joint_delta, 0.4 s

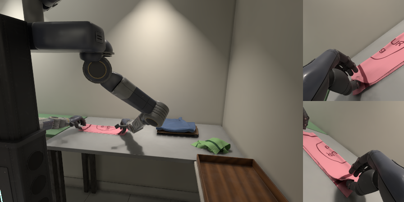R joints 68 50 -119 75 31 16 25, 537 -151 809, 44 40 -80, 72 38 59, 16, tips 15 32 125, 21 62 125, 4 62 125, -13 63 122, -28 64 109. L joints 55 -4 -48 81 76 -20 -81, 552 158 807, 59 -17 -79, -77 16 -61, 16, tips 15 -31 124, 21 -62 125, 4 -62 125, -13 -63 121, -28 -65 109. Torso joints 621. Base. Camera -549 -515 1259, 97 14 -21, 15 -99 2

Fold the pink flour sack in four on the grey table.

R542511471529495506498507t500496500i500504500m500504500r500503500l501504500 L516453541534484450473507t500504500i500497500m500496500r500496500l501496500 B500500500
